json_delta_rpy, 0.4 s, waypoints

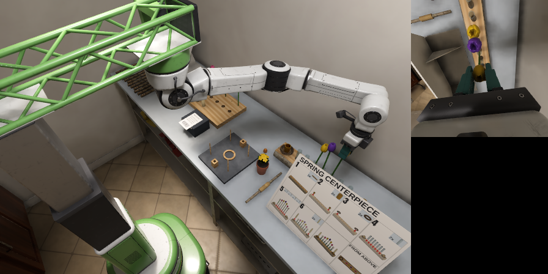R 771 -442 264, -2 2 -100, 100 -1 -2, 28. Base. Camera 51 -592 1057, 35 55 -76, 79 -61 -8

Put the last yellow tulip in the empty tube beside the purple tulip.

{"arm": {"position": {"x": 0.0, "y": 0.0, "z": -46.0}, "rotation": {"roll": -0.1, "pitch": -0.1, "yaw": 0.0}, "grip": 0.28}, "base": {"forward": 0.0, "left": -0.7, "turn_left": 0.0}}
